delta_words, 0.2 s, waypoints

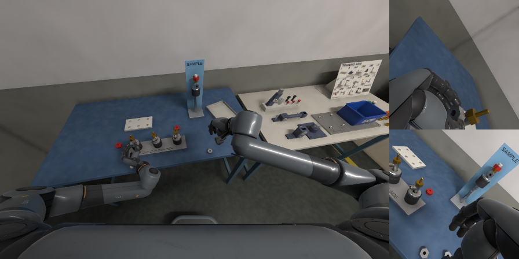R 99 485 337, -1 100 0, -37 0 93, 43, tips 17 17 123, 26 77 124, 6 76 124, -13 40 67. L -336 603 361, -18 0 98, 96 -24 18, 19, tips 16 -29 123, 25 -64 124, 6 -66 124, -14 -42 57. Base. Head 0 52. Camera 697, 0 79 62, 100 0 0

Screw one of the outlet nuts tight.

R right 0 open 1t500499500i500500500r500500500 L up 1 near 2t500501500i500499500m500499500r500501501 B500500500
